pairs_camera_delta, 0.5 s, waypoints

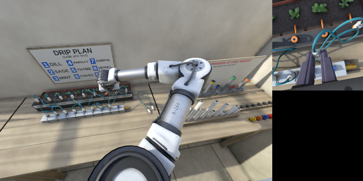R -163 7 681, -8 31 95, 98 -15 13, 12. Base. Head -9 46. Camera 658, 0 -69 -72

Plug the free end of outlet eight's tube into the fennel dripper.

position x=-66 y=-3 z=+46 rotation rx=+17.1 ry=-1.3 rz=+3.6 grip=-12 | base forward=+0 left=+0 turn_left=+0.0
